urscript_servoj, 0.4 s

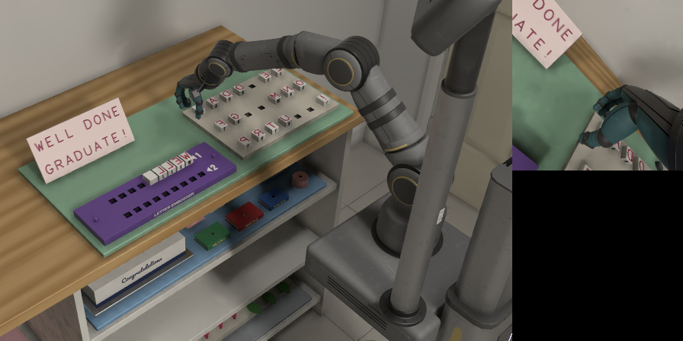R joints -8 38 7 77 -22 30 27, 636 127 78, 0 0 -100, 100 3 0, 43, tips 13 11 105, 18 67 105, 3 67 105. Torso joints 523. Base. Camera -519 987 1146, 55 -51 -66, -66 -75 3
servoj([-0.1414, 0.6703, 0.1294, 1.3444, -0.3887, 0.5236, 0.4642])
rq_move(119)
set_thumb([0.013, 0.011, 0.105])
set_index([0.018, 0.067, 0.105])
set_middle([0.003, 0.067, 0.105])
set_torso([0.523])
set_base([0.000, 0.000, 0.0000])

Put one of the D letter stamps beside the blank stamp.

servoj([0.1676, 0.7670, 0.2881, 1.2407, -0.3364, 0.5240, 0.1838])
rq_move(118)
set_index([0.017, 0.067, 0.105])
set_base([0.000, 0.000, 0.0003])
